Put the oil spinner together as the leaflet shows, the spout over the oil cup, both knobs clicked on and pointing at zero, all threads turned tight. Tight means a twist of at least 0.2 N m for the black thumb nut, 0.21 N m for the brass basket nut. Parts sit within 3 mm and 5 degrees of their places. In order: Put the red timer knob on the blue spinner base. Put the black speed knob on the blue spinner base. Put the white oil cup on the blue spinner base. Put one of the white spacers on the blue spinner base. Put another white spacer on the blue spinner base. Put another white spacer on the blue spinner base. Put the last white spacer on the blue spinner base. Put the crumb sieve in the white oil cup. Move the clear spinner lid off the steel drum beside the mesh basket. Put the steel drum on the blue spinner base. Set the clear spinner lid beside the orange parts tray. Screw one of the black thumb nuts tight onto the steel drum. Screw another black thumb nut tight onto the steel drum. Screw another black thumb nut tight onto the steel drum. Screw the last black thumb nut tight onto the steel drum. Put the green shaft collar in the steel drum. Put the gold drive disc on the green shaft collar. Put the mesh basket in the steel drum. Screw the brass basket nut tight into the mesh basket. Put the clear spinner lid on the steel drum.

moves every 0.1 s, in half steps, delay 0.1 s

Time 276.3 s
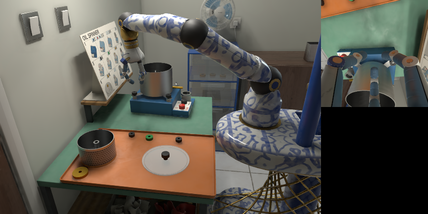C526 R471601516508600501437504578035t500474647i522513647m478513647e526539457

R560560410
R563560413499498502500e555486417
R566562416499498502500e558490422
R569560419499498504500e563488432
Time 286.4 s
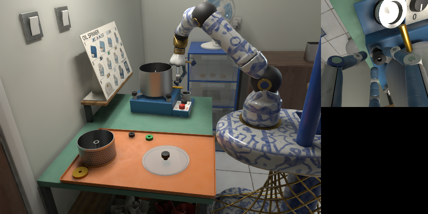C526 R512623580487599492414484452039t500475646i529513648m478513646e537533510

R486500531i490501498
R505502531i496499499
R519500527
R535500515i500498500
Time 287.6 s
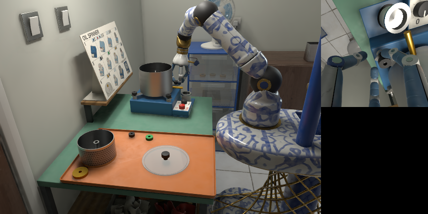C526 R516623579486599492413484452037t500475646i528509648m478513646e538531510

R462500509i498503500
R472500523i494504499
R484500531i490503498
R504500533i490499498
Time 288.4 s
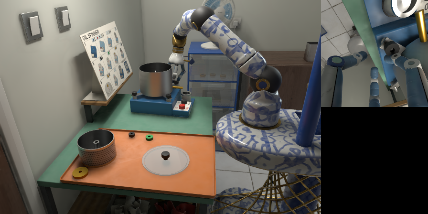C526 R515622587486599492413484453032t500475646i512518644m478513646e538535516

R536502478i507491502
R516504469i511495503
R496502467i509500503
R477500474i504502501
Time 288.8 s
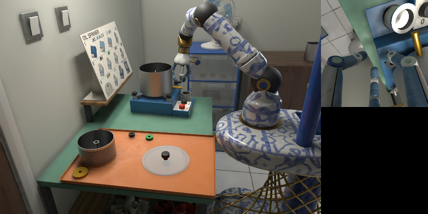C526 R519623581486599493413484453033t500475646i521509646m478513646e540531511

R464498482i502504501
R458500495i500504501
R457500510i497508501
R469502524i492507499
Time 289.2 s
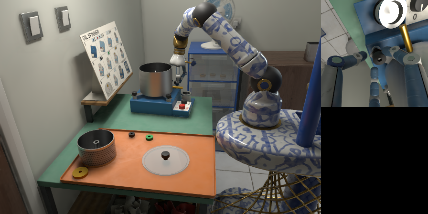C526 R512623580487599492414484452039t500475646i530512648m478513646e537533511

R485500533i491503498
R507500531i495500499
R521500526i498498500
R535500515i500497500e506500508
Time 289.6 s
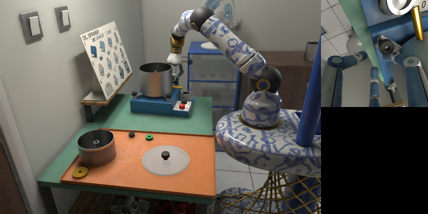C526 R511623586486599492413484453035t500475646i519518646m478513646e537536515

R542502505i501496500
R545502489
R539502476i510493502
R516504467i514496504
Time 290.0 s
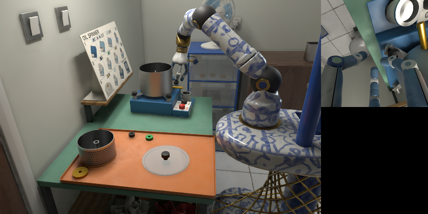C526 R520623585486599492413484453030t500475646i513512644m478513646e539533514

R496504467i514498504
R477500474i505500501
R466498481i501501500
R474500490
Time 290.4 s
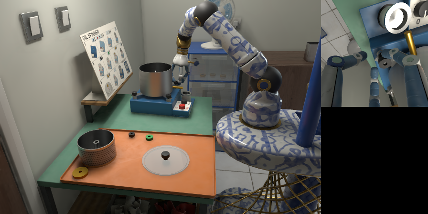C526 R516623579486599493413484452036t500475646i527508647m478513646e539531510

Ri497502500
Ri495502499
Ri494502499
R496500501i493503499
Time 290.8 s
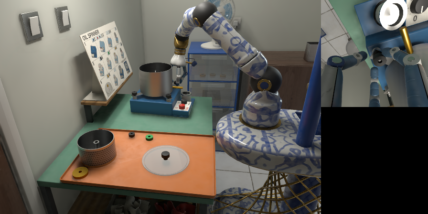C526 R515623579486599492413484452037t500475646i528509647m478513646e538531510

R481500507i493503499
R468498515i492503499
R473500525i490503498
R488500532i489502498
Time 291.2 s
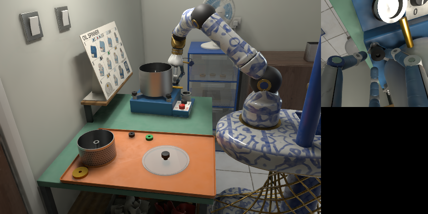C526 R510623582487599492414485452035t500475646i522514647m478513646e537534512

R507500531i497500499
R521500527i501499500e501510517
R535500515i503499501
R543500503i504498501
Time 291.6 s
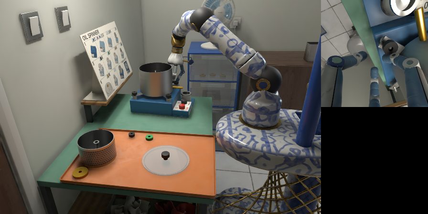C526 R513623587486599492413484453034t500475646i515519645m478513646e537536516

R545500489
R537502476i512495503
R515504467i514497504
R496504467i514499504
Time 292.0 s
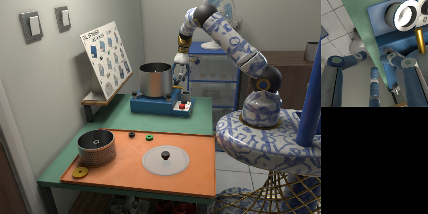C526 R520623583486599492413484453034t500475646i521513646m478513646e540532513

R477500474i504499501
R464498482i500501500
R458500495i497501499
R459500510i495501499
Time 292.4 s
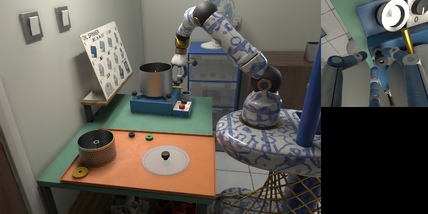C526 R514623579486599492413484452038t500475646i530510648m478513646e538532510

R471500525
R488500532i491500498
R507502531i491500498e495520522
R521500527i492499498
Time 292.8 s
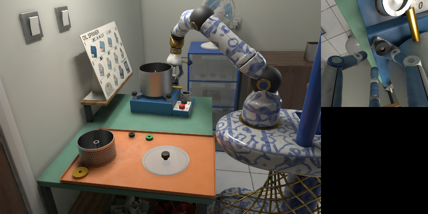C526 R510623585486599492413484452036t500475646i522515647m478513646e536536514

R536500518
R544500505i498497499
R545500491i504493500
R536502478i509494502
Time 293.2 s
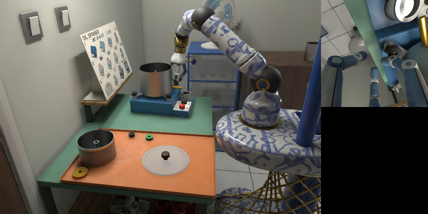C526 R518623586486599492413484453030t500475646i510515643m478513646e539534515

R516502467i512496503
R496502467i509500503
R477500474i504502501
R464500482i502503501
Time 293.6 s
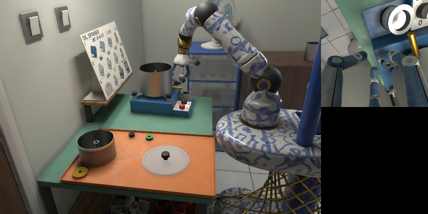C526 R518623580486599493413484453034t500475646i523509646m478513646e539531511

R457500497
R457500510i497507501
R469500524i492506500
R485500533i491502499e489526522
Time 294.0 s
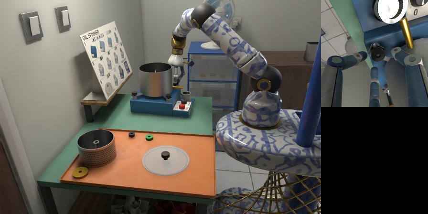C526 R510623581487599492414485452037t500475646i525514648m478513646e537534512

R505502531
R521500526i498498499
R537500516i500498499
R544500505
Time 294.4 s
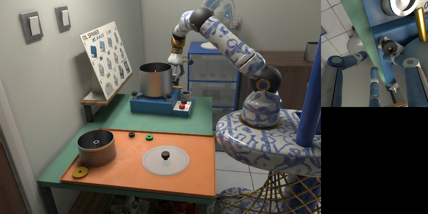C526 R513623587486599492413484453035t500475646i517520646m478513646e537536516

R545500491i504494500
R537502476i510494503
R515504467i512497504
R496502467i513498504
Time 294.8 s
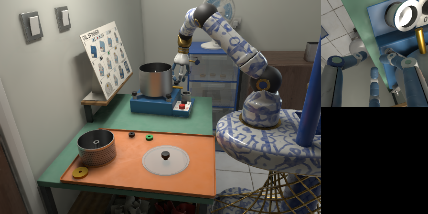C526 R520623583486599492413484453033t500475646i520512646m478513646e540532513

R477500474i504500501
R466500481
R474500490
Ri497502499
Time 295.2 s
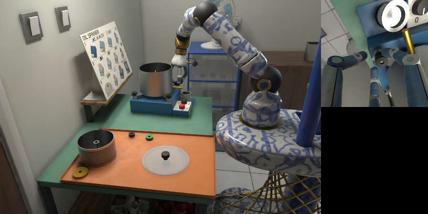C526 R515624579486599492413484452037t500475646i528509647m478513646e538531510

Ri495502499
Ri494502499
R495498503i493503499
R483498507i492503499e487514502
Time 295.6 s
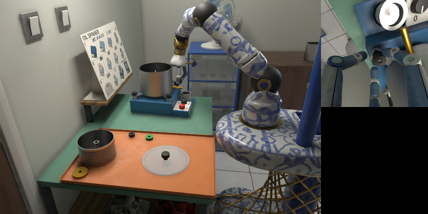C526 R514624579486599492414484452037t500475646i528510647m478513646e538531510

R471500514i491503498
R471500525i489503498
R485502533i488502497
R507500531i497499499
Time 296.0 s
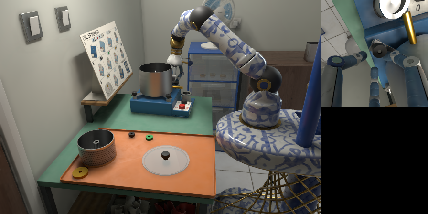C526 R510623583487599492413485452033t500475646i519515646m478513646e536536513

R521500526i503498500
R535500515i504498501
R542500505i504498501
R545500489i506496502
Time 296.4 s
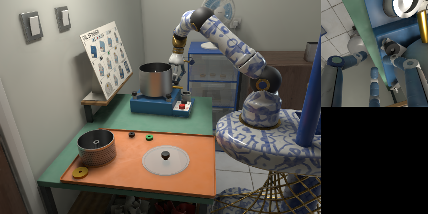C526 R515623587486599492413484453032t500475646i512518644m478513646e538535516

R537502476i511496503
R516502467i514498504
R496502467i515499504
R477500474i506499501
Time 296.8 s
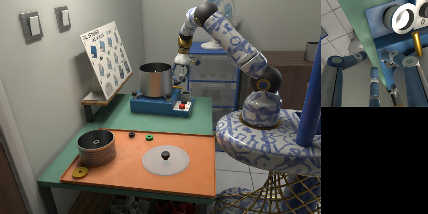C526 R519623582486599493413484453035t500475646i524512647m478513646e540531512

R464500482e482506484
R458500495i497501500
R460500508i496501500
R468500523i492503499
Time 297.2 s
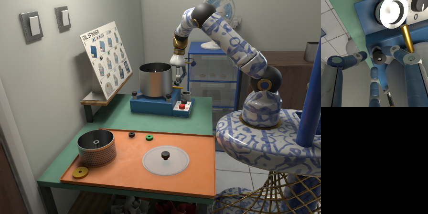C526 R512623580487599492414485452040t500475646i533510648m478513646e537533510

R482500532i489501498
R497492530i486499497
R509482518500498500500i489500497
R515480492502488501500i494501499
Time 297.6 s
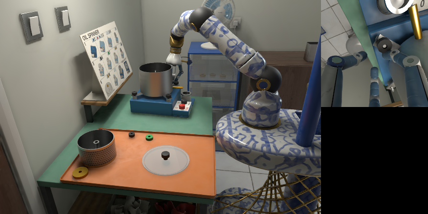C526 R510621585487599492414485452033t500475646i520512646m478513646e536536514

R516484469503476499500i501501500
R518492455503470499500i504500501
R519502458501468498500
R512514474501464498500
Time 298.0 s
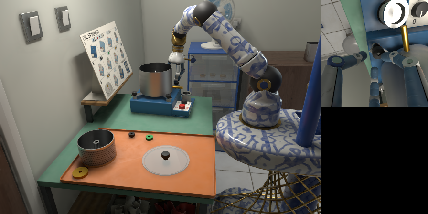C526 R514620577489599491425486436034t500475646i521513646m478513646e539530509

R503520490499462497500i502500501e494510505
R500514500498476499500
R499506502500492500500
R500500500
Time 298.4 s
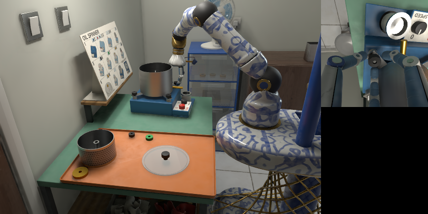C526 R515623576491599489438486423035t500475646i522513647m478513646e539531510

hold
Rt500499501m499501501
R500500500
R500502500t500502500i497498500m502499500
Rt500506500i495497500m505497500
R501502498m505497500
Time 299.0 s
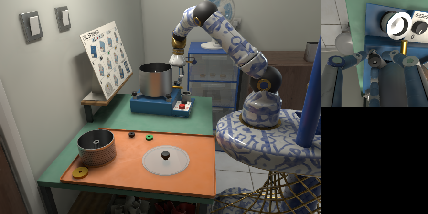C526 R514623576491599489437486423034t500475647i521512647m478512647e539531510

Rt500505500i495497500m505497500
Rt500501500i495497500m505497500
Ri495497500m505497500
Rt500502499i498499499m502499499
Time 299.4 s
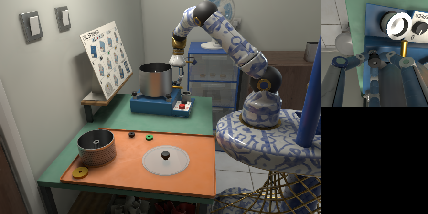C526 R515623576491599489437486423024t500479647i517509648m483509648e539531510

Rt500515493i483490490m517491490
Rt500527485i469483476m531483477
Rt500534478i461478464m539478465
R500498500500504500500t500528483i466481472m533481473
